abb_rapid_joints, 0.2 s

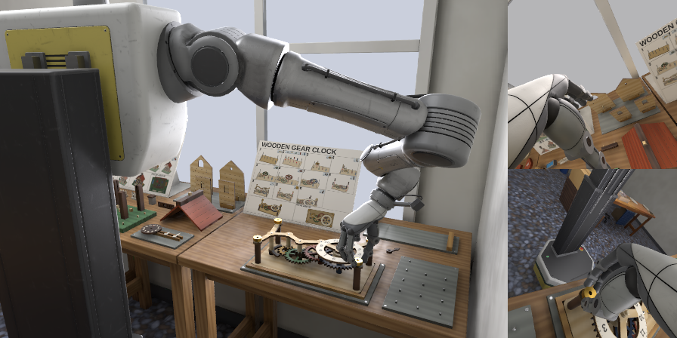R joints 8 74 -35 102 105 -77 -109, 356 -474 97, -1 -1 -100, -53 85 0, 16, tips 16 36 134, 26 68 135, 7 68 135, -11 43 66. L joints 80 66 -88 123 47 -65 88, 649 201 370, 0 0 -100, -100 0 0, 104, tips 9 10 133, 25 -112 135, 7 -113 135, -11 -113 131. Torso joints 911. Base. Camera -565 -525 607, 90 32 -29, 33 -94 -2
T_ROB_R: MoveAbsJ [8.2,74.0,-35.2,102.0,104.8,-77.1,-108.8], vmax, fine, tool0;
T_ROB_R: g_MoveTo 15.7;
T_ROB_R: Set_thumb [16.1,35.9,134.0];
T_ROB_R: Set_index [25.7,67.8,135.1];
T_ROB_R: Set_middle [6.7,67.7,135.4];
T_ROB_R: Set_ring [-10.8,43.4,65.8];
T_ROB_L: MoveAbsJ [79.7,66.3,-88.4,122.7,46.6,-65.3,87.6], vmax, fine, tool0;
T_ROB_L: g_MoveTo 103.7;
T_ROB_L: Set_thumb [8.8,9.9,133.1];
T_ROB_L: Set_index [24.9,-112.5,134.8];
T_ROB_L: Set_middle [6.5,-112.5,135.3];
T_ROB_L: Set_ring [-11.4,-113.2,131.3];
Set_torso [910.9];
Set_base [0.0,0.0,0.0];

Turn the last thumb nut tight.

T_ROB_R: MoveAbsJ [-2.6,77.7,-28.3,105.2,109.4,-57.5,-89.7], vmax, fine, tool0;
T_ROB_R: g_MoveTo 0.1;
T_ROB_R: Set_thumb [18.1,54.8,127.2];
T_ROB_R: Set_index [24.6,58.0,132.1];
T_ROB_R: Set_middle [5.9,57.8,131.4];
T_ROB_R: Set_ring [-10.8,44.4,63.6];
T_ROB_L: MoveAbsJ [79.6,66.3,-88.5,122.6,46.7,-65.3,87.6], vmax, fine, tool0;
